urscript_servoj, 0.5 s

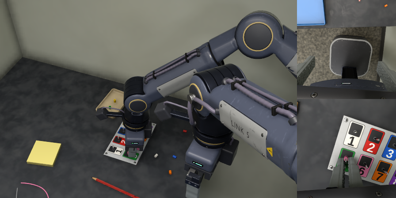R joints -4 71 9 61 -35 51 -1, 628 -78 23, 9 5 -99, 50 -87 0, 6. L joints -33 17 -1 106 -18 68 40, 370 76 286, 0 0 -100, 0 -100 0, 110. Torso joints 534. Camera 257 502 928, 34 -62 -71, -88 -47 -1
servoj([-0.0772, 1.2365, 0.1577, 1.0626, -0.6048, 0.8862, -0.0146]) # right
rq_move(240) # right
servoj([-0.5708, 0.3025, -0.0255, 1.8550, -0.3140, 1.1888, 0.6934]) # left
rq_move(0) # left
set_torso([0.534])

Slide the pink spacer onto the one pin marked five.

servoj([-0.0777, 1.2385, 0.1574, 1.0579, -0.6036, 0.8871, -0.0162]) # right
rq_move(224) # right
